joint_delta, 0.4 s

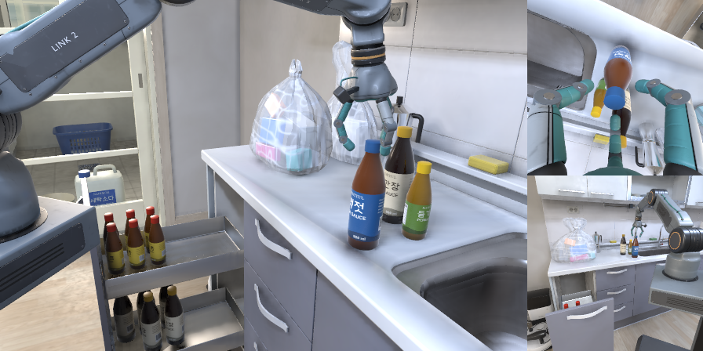R joints 58 50 54 -22 79 -115, 423 -574 1083, 10 -14 -99, 82 58 0, 69, tips 0 -43 146, 36 21 147, -38 22 146. Torso joints 579. Camera -356 -629 1285, 89 31 -34, 34 -94 1

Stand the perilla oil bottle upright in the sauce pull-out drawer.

R497501414484540477502t500499500i502501500m500500500
